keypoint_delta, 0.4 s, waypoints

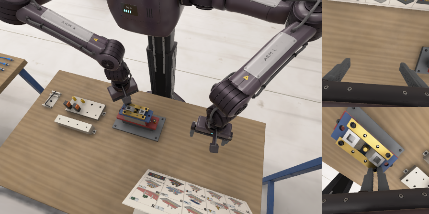R -169 707 430, -1 100 0, -89 -1 -46, 9. L 160 685 249, 0 100 0, -95 0 31, 110. Base. Camera 857, -2 87 49, 100 3 0

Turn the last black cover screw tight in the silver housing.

R506500500492499480507499521 L500500500 B500500500
